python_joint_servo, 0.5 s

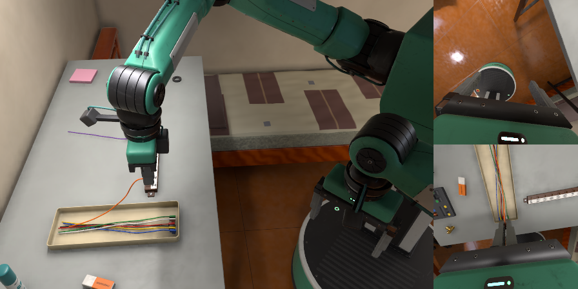R joints -51 131 44 84 115 -79 68, 644 -421 158, 2 -2 -100, -71 -71 0, 4. L joints 90 9 -77 98 -88 103 -91, 496 -66 150, 0 0 -100, 0 -100 0, 110. Torso joints 488. Camera 926 -7 702, -56 -47 -69, -65 76 1
right.servo_j([-0.889, 2.294, 0.768, 1.472, 2.003, -1.371, 1.194])
right.gripper.move(0.004)
left.servo_j([1.578, 0.161, -1.339, 1.714, -1.532, 1.800, -1.584])
left.gripper.move(0.110)
torso.move(0.488)

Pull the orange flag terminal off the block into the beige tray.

right.servo_j([-0.974, 2.273, 0.661, 1.627, 1.940, -1.145, 1.294])
right.gripper.move(0.000)
left.servo_j([1.577, 0.162, -1.340, 1.715, -1.534, 1.800, -1.584])
